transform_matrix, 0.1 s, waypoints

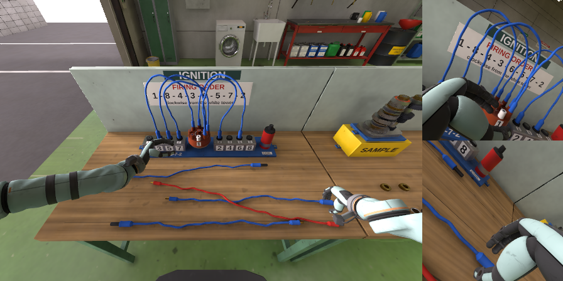R 364 -408 75, 3 -8 -100, 99 -14 4, 33, tips 13 17 104, 17 62 106, 3 62 106. L 527 148 186, 28 -93 -24, -96 -28 -6, 32, tips 13 -17 105, 17 -61 105, 4 -62 105. Base. Head 0 38. Camera 134 0 611, 71 0 -70, 0 -100 0
right matrix: 0.139 0.990 0.029 0.364 0.987 -0.136 -0.080 -0.408 -0.075 0.040 -0.996 0.075; gripper: 0.033; thumb: 0.013 0.017 0.104; index: 0.017 0.062 0.106; middle: 0.003 0.062 0.106
left matrix: 0.008 -0.959 0.283 0.527 -0.244 -0.276 -0.930 0.148 0.970 -0.062 -0.236 0.186; gripper: 0.032; thumb: 0.013 -0.017 0.105; index: 0.017 -0.061 0.105; middle: 0.004 -0.062 0.105
base: 0.000 0.000 0.000
head: 0.001 0.672

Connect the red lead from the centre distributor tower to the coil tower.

right matrix: 0.113 0.994 -0.001 0.347 0.983 -0.112 -0.149 -0.423 -0.148 0.016 -0.989 0.068; thumb: 0.013 0.016 0.104; index: 0.017 0.063 0.106; middle: 0.003 0.063 0.105
left matrix: 0.020 -0.959 0.281 0.527 -0.242 -0.277 -0.930 0.148 0.970 -0.050 -0.238 0.185; index: 0.018 -0.061 0.105; middle: 0.004 -0.063 0.106
head: -0.003 0.669
